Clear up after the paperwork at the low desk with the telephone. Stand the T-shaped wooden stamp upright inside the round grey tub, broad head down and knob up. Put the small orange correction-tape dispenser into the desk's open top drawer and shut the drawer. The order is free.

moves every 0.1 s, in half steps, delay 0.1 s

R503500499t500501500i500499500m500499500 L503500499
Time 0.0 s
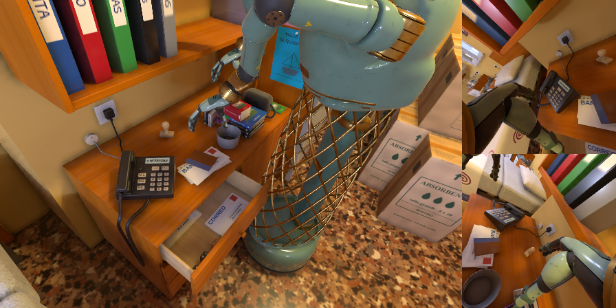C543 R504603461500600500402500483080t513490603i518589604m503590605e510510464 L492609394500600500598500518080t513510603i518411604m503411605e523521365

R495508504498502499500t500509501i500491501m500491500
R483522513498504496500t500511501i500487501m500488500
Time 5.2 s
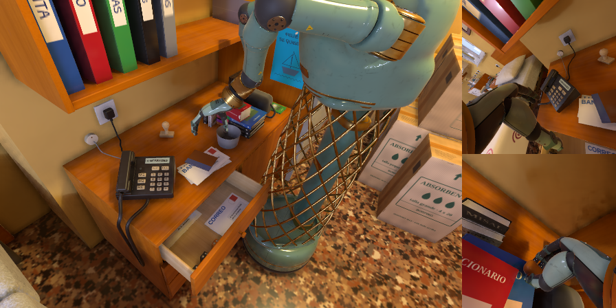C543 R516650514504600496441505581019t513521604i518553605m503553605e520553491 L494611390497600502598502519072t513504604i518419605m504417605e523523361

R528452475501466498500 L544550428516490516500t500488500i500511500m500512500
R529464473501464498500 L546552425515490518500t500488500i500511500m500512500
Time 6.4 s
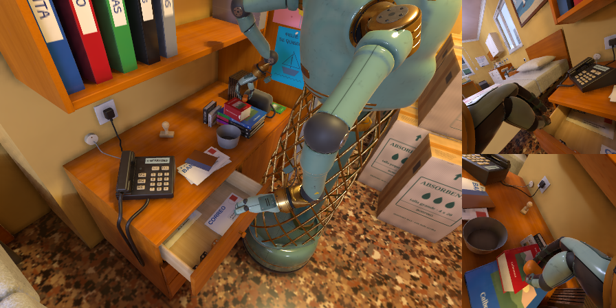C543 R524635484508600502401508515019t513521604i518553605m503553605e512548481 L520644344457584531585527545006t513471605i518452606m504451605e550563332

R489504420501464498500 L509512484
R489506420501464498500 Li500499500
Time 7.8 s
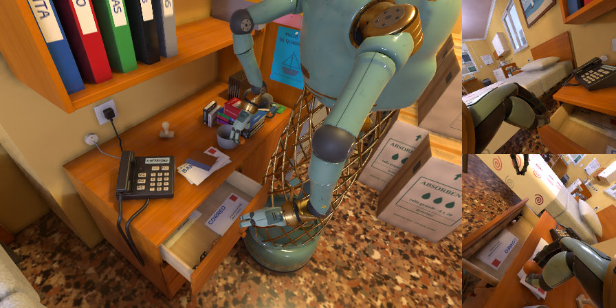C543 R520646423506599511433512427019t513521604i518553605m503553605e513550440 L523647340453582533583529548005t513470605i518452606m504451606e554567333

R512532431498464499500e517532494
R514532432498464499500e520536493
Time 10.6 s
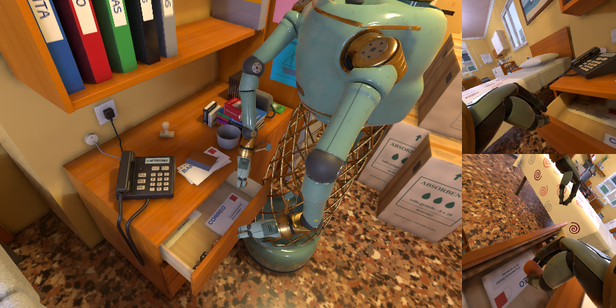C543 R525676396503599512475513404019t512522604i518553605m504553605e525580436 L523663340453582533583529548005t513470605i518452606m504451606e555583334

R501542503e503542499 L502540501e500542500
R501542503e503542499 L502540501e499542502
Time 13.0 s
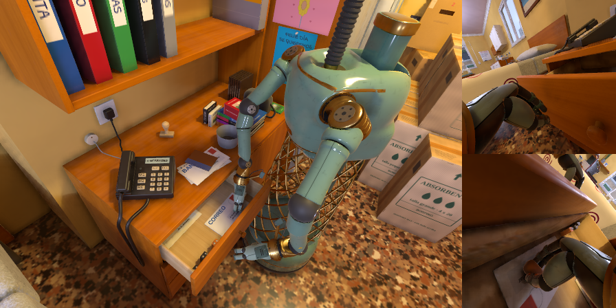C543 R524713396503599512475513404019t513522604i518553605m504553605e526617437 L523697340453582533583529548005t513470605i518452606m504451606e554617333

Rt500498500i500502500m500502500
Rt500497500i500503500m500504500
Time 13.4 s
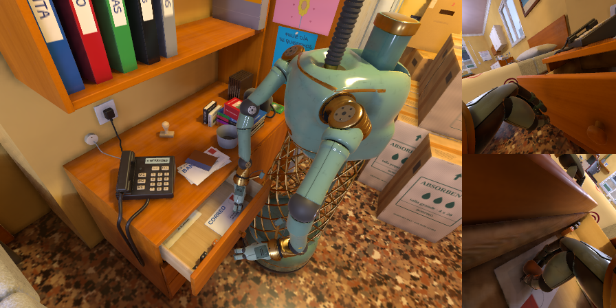C543 R525713396503599512475513404024t513519604i518555605m504555605e526618437 L523697340453582533583529548005t513470605i518452606m504451606e554617333

Rt500496500
Rt500498500
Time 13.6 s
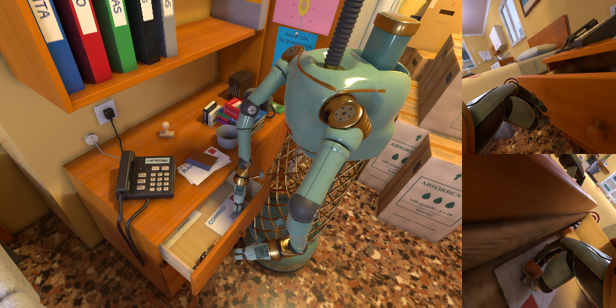C543 R524713396503599512475513404030t513516604i518558605m504559605e526618437 L523697340453582533583529548005t513470605i518452606m504451606e554617333

hold
hold
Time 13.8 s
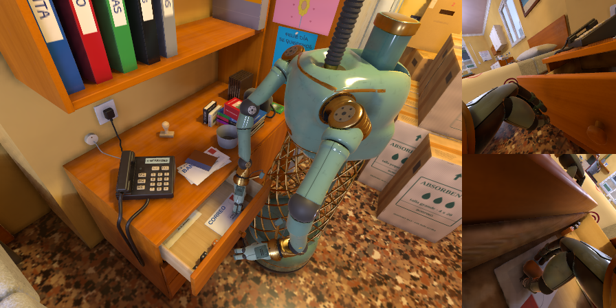C543 R524713396503599512475513404037t513514604i518563605m504563605e526618437 L523697340453582533583529548005t513470605i518452606m504451606e554617333

hold
R502478501
R502452501
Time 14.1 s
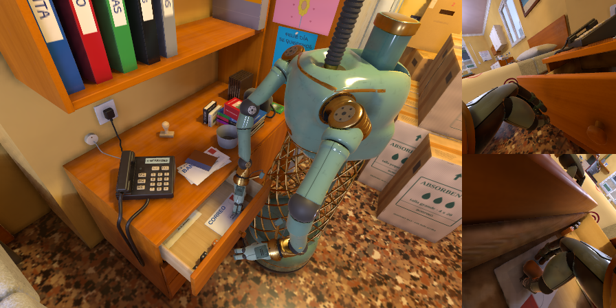C543 R524713396503599512475513404037t513514604i518564605m504564605e526618437 L523697340453582533583529548005t513470605i518452606m504451606e554617333

R502426501498498499500e451430493
R502406501e449416500
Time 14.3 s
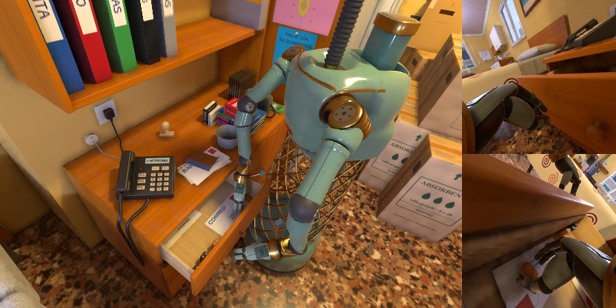C543 R524708396503599512474512404037t513514604i518564605m504564605e522612435 L523697340453582533583529548005t513470605i518452606m504451606e554617333

R501396503500500500500e456408504
R499394506500502500500t500496500i500504500m500504500
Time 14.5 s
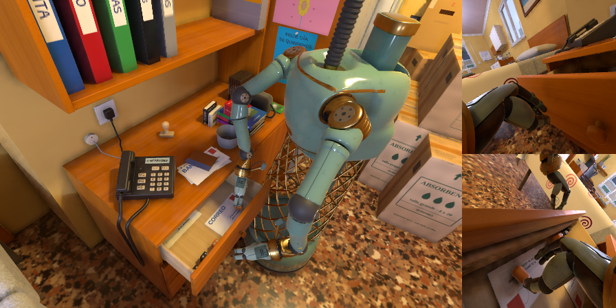C543 R524698396503599511475512404037t513514604i518564605m504564605e516603435 L523697340453582533583529548005t513470605i518452606m504451606e554617333

R487398515498508503500t500492500i500508500m500508500
R471406527497514505500t500493500
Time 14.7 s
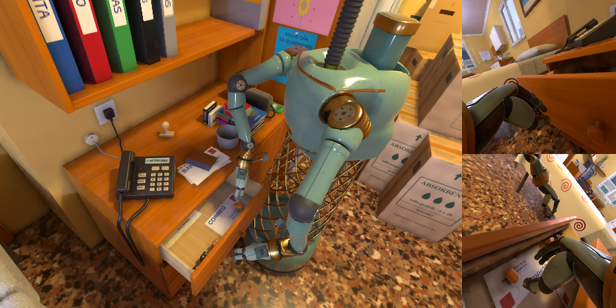C543 R524686397503599512474512404038t513514604i518564605m504565605e513592436 L523697340453582533583529548005t513470605i518452606m504451606e554617333

R454426540495524509500
R440450551494532510500
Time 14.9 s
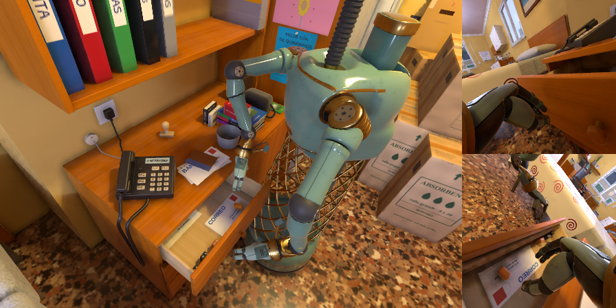C543 R521676400501599510469510405049t513509604i518570605m504570605e510582438 L523697340453582533583529548005t513470605i518452606m504451606e554617333

R433470556493534512500
R430484557494534515500
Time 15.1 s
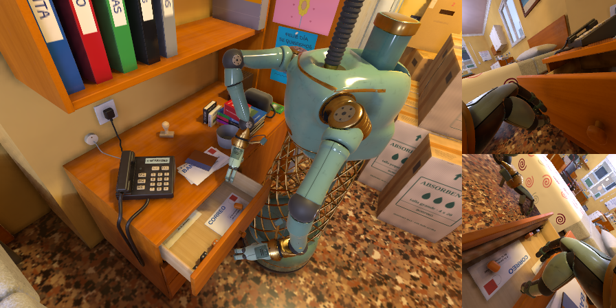C543 R514670405498600508458507410052t512507604i518572605m504572605e508577444 L523697340453582533583529548005t513470605i518452606m504451606e554617333

R432488558494534515500e491498555
R432486558495534513500e494498559
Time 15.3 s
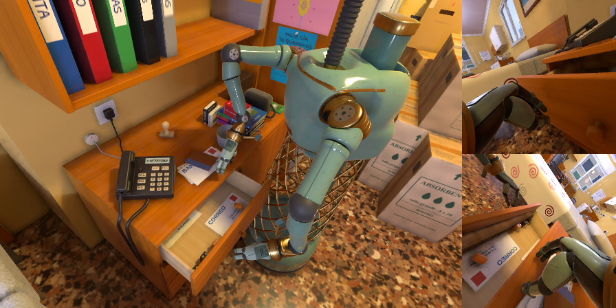C543 R506668411494600506446502416052t513507604i518572605m504572605e507576451 L523697340453582533583529548005t513470605i518452606m504451606e554617333

R429482558496534514500
R426478559495534516500
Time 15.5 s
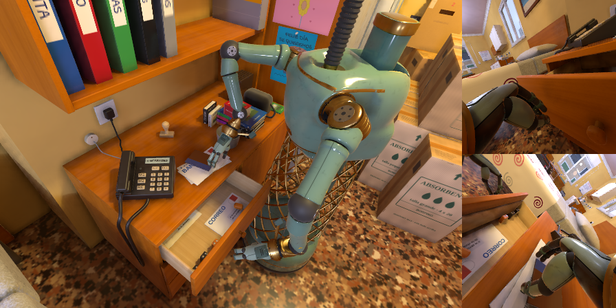C543 R498666417490599505436497424052t513507604i518572605m504572605e506576458 L523697340453582533583529548005t513470605i518452606m504451606e554617333

R425472561494534515500
R424468563494534515500
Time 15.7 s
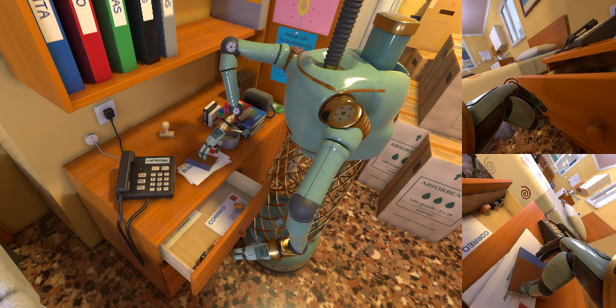C543 R490664424485599505426492433052t513507604i518572605m504572605e506574463 L523697340453582533583529548005t513470605i518452606m504451606e554617333

R425466561495534513500
R428466560496536514500
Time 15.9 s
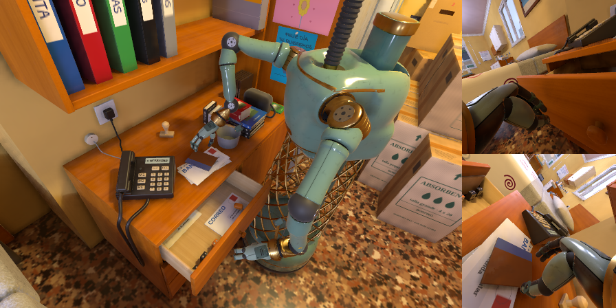C543 R481660430480598504419486443052t513507604i518572605m504572605e507572468 L523697340453582533583529548005t513470605i518452606m504451606e554617333

R429464558495536516500
R429464558494534515500
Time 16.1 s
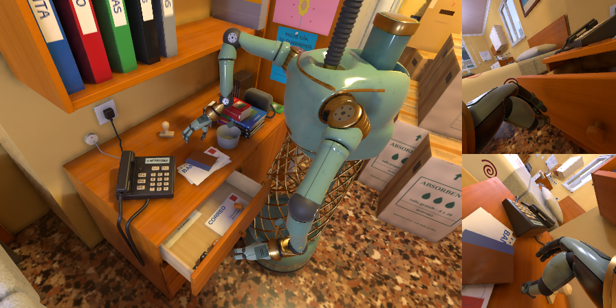C543 R473656437476597506413481455052t513507604i518572605m504572605e508570471 L523697340453582533583529548005t513470605i518452606m504451606e554617333

R429466558495534513500
R429468558496534514500
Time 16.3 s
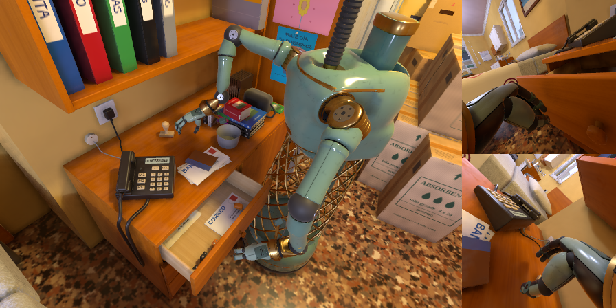C543 R465652443472596507409476467052t513507604i518572605m504572605e509568474 L523697340453582533583529548005t513470605i518452606m504451606e554617333

R430474557496534514500e500508507
R435480552495530513500
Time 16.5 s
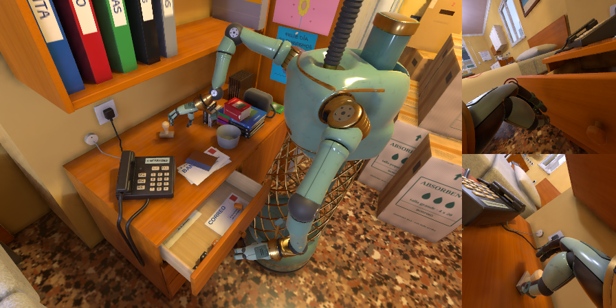C543 R457649450468594509407471480052t513507604i518572605m504572605e509568475 L523697340453582533583529548005t513470605i518452606m504451606e554617333

R450498538497522510500
R468512523499512506500
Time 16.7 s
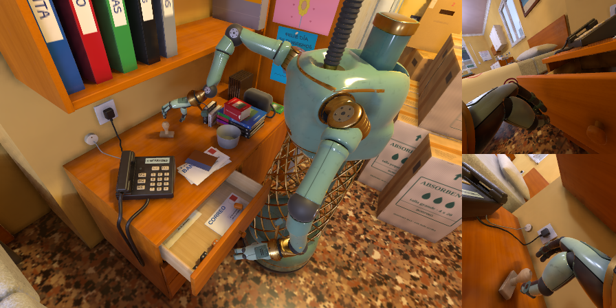C543 R449647456465593511406466491052t513507604i518572605m504572605e509569476 L523697340453582533583529548005t513470605i518452606m504451606e554617333

R485510510
hold
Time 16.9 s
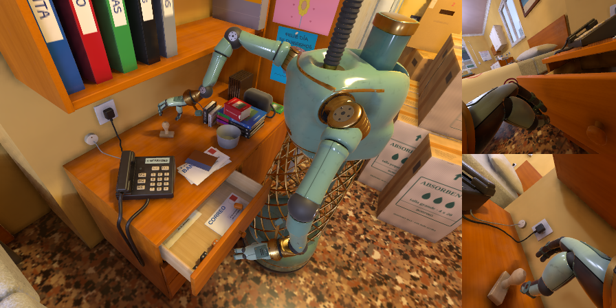C543 R445648459464592512407464496052t513507604i518572605m504572605e509571476 L523697340453582533583529548005t513470605i518452606m504451606e554617332

L502500501
hold
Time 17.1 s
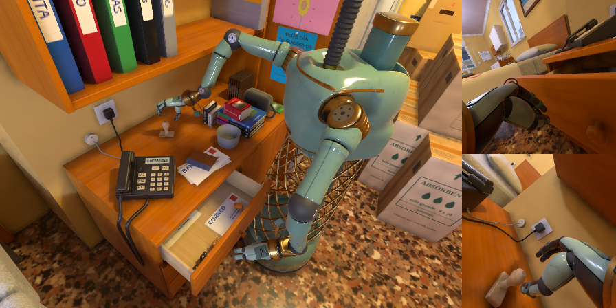C543 R444648459464592512407464497052t513507604i518572605m504572605e508572476 L523697340453582533583529548005t513470605i518452606m504451606e554617332

R503500499500502500500
hold
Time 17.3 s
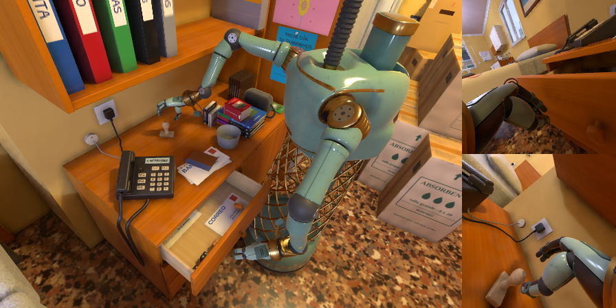C543 R444648459463592512407464496052t513507604i518572605m504572605e508572476 L523697340453582533583529548005t513470605i518452606m504451606e554617333

R499508502
R493522505
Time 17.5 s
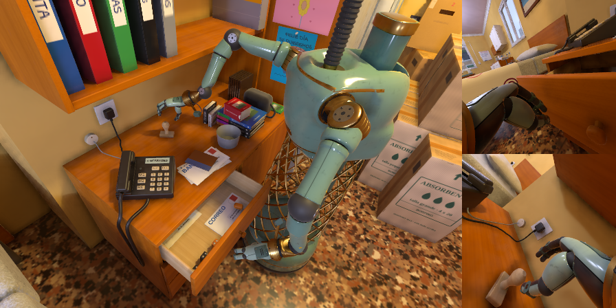C543 R444648459464592513407464497052t513507604i518572605m504572605e508572475 L523697340453582533583529548005t513470605i518452606m504451606e554617333

R488536505
R487542506502500501500
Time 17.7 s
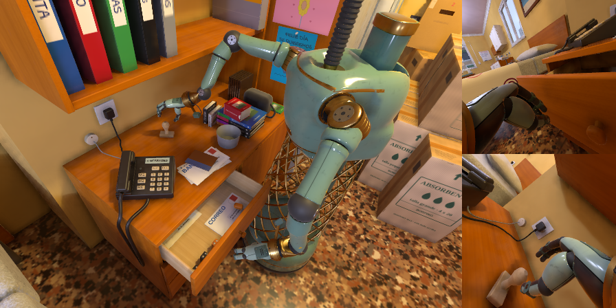C543 R443651459464592513407464497052t513507604i518572605m504572605e508574475 L523697340453582533583529548005t513470605i518452606m504451606e554617333

R487542506t500506500i500495500m500495500
R488534505
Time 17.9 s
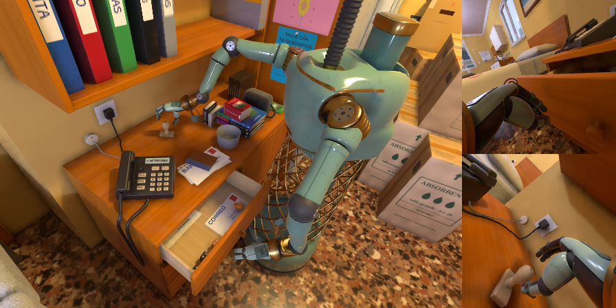C543 R442655460464592513407464497052t513507604i518572605m504572605e507579473 L523697340453582533583529548005t513470605i518452606m504451606e554617333

R494522503t500506500i500495500m500495500
Rt500505500i500495500m500495500
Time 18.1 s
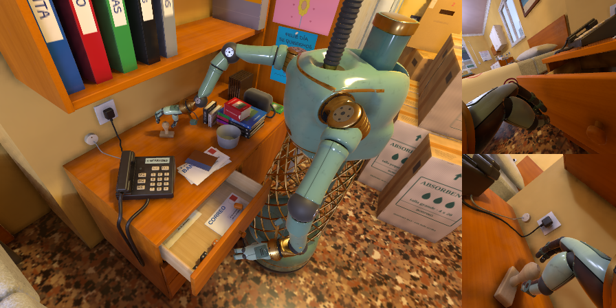C543 R440659460464592513407464497046t513510604i518569605m504569605e507583472 L523697340453582533583529548005t513470605i518452606m504451606e554617333

R503502502t500504500i500495500m500495500
R503500502t500504500i500495500m500495500
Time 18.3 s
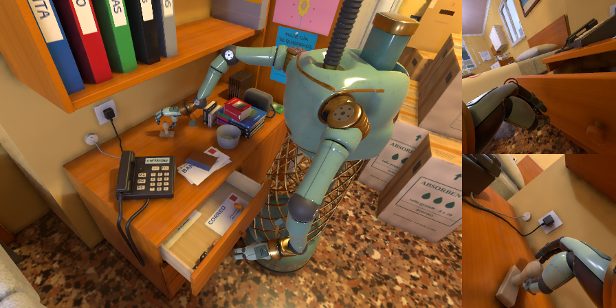C543 R439661461463592513407464497041t513513604i518566605m504566605e507585471 L523697340453582533583529548005t513470605i518452606m504451606e554617333

Rt500504500i500495500m500495500
Rt500504500i500495500m500495500
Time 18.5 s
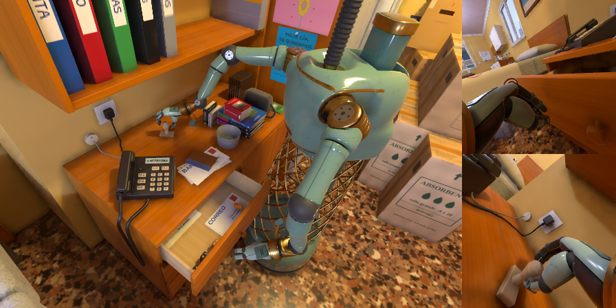C543 R440661461463592513407463497035t513515604i518563605m504563605e507585472 L523697340453582533583529548005t513470605i518452606m504451606e554617333

Rt500504500i500495500m500495500
Rt500504500i500495500m500495500
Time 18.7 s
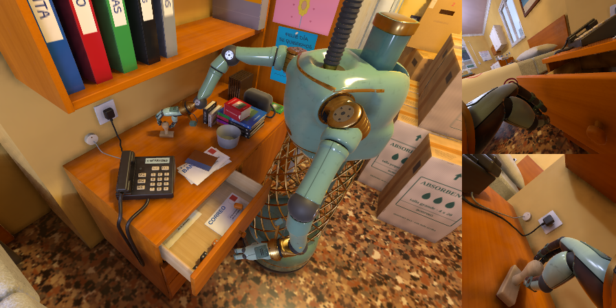C543 R440661461463592513407463497030t513517604i518560605m504560605e507585472 L523697340453582533583529548005t513470605i518452606m504451606e554617333

Rt500499500i500495500m500495500
Rt500503500i500498500m500499500
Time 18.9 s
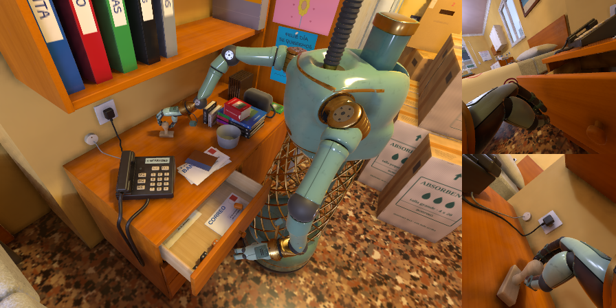C543 R440661461463592513407463497027t513518605i518558605m504558606e507585472 L523697340453582533583529548005t513470605i518452606m504451606e554617333

Rt501511498i500495499m500498499
R504488500500502500500t502520495i500491497m500497498
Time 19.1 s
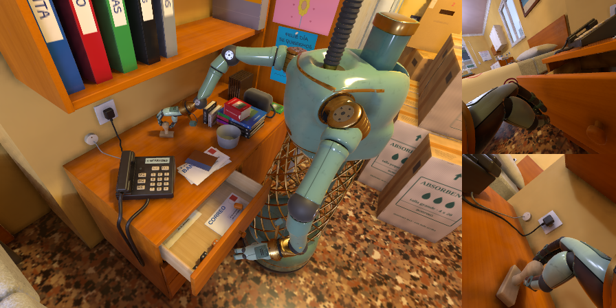C543 R440661461463592513407463497027t513516605i518556606m504556606e507585472 L523697340453582533583529548005t513470605i518452606m504451606e554617333

R504466500t502521494i499489496m500495497
R523454500499508502500t501521494i499487496m500492497
